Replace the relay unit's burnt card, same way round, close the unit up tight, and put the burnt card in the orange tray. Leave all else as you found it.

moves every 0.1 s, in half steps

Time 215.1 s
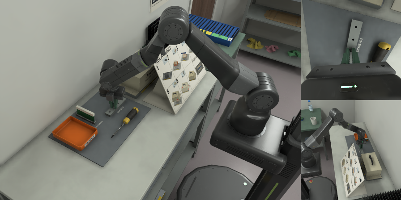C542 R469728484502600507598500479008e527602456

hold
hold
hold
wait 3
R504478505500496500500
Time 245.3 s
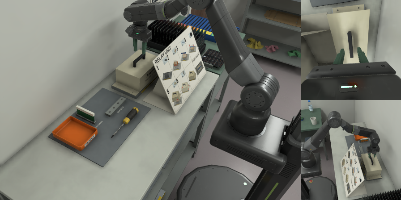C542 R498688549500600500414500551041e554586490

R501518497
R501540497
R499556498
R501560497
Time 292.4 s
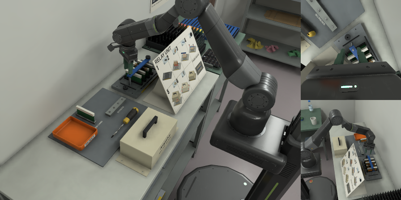C542 R485702527500600500458500591038e544590480

R525496538499602498500
R525496540502602499500
R525496538502602499500
R526496537500602500500
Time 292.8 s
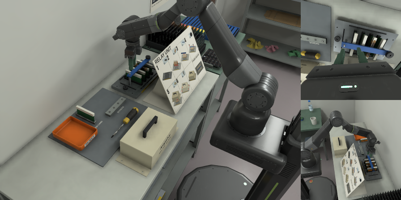C542 R490702535500600500533500594038e546590484

R525496538500602500500
R525494540500602500500
R525496538500600500500
R525496538502602499500
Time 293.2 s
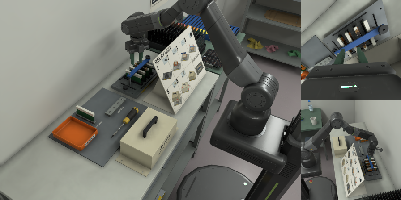C542 R495701544500600500589500546038e549590489

R525496538502602499500
R525494538500602500500
R525494538500602500500
R525494538502602499500
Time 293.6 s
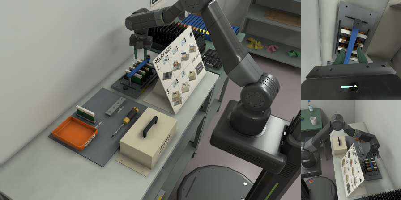C542 R500700552500600500596500472038e551591494

R525496538502602499500
R526496537500602500500
R525496538500600500500
R525496538502600499500
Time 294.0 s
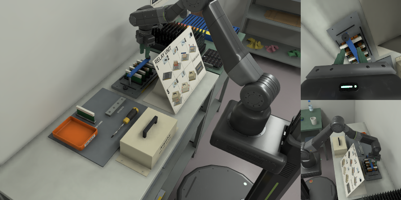C542 R504700560500600500558500419038e553592498

R523496534502596499500
R519496529500584500500
R515496524500568500500
R513496517502548499500
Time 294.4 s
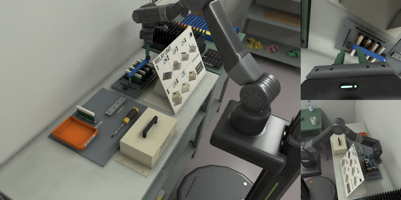C542 R509699567500600499495499400038e555594502

R508496510502530499500
R503496503501514502500
R502498499
R501498497500500500500
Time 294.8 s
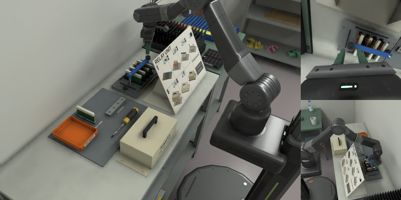C542 R509699568500600500485500401038e556594503

hold
hold
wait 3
R503514497
R503528497
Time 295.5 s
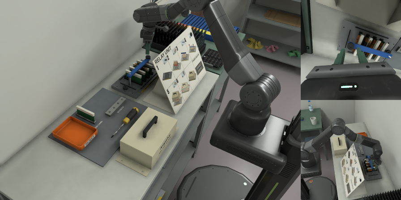C542 R509700568500600500486500401038e555594503

R504538499
R504540499
R501534497
R501524497
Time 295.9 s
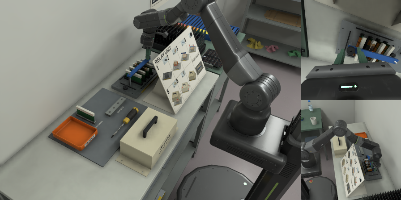C542 R510708568500600500486500401038e553598505

R501512497
hold
hold
R501496497500500500462
hold
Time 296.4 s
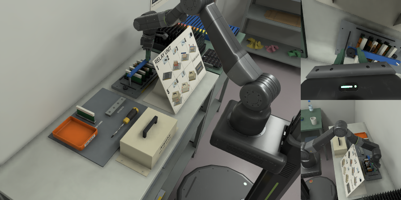C542 R510710568500600500486500401038e553599505

hold
hold
hold
hold
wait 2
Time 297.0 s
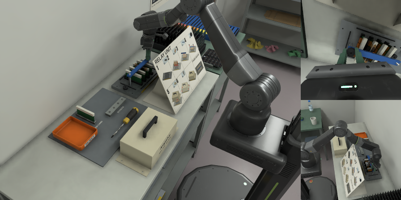C542 R510710568500600500486500401025e553599506

R501498497500456500500
R501498497500414500500
R501496497500398500500
R500496496501396502500
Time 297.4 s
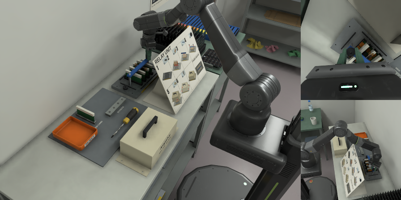C542 R510710568500600500535500406025e553599505

R500496496501396502500
R500496496500396500500
R500496496498396501500
R500496496498396501500
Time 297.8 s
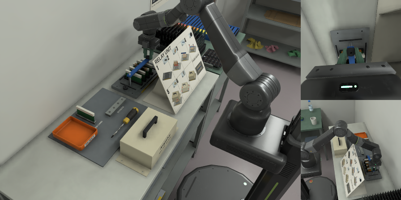C542 R510710569500600500591500457025e553599505

R500496496498396501500
R502496495498396501500
R502496495498396501500
R502496495498396501500
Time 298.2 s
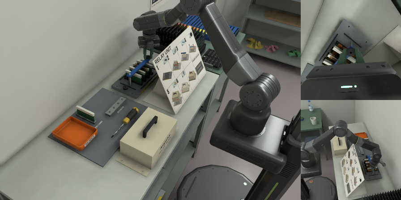C542 R509710569500600500594500533025e553599505

R502496495498396501500
R502496495498394501500
R502496495498394501500
R502496495498396501500
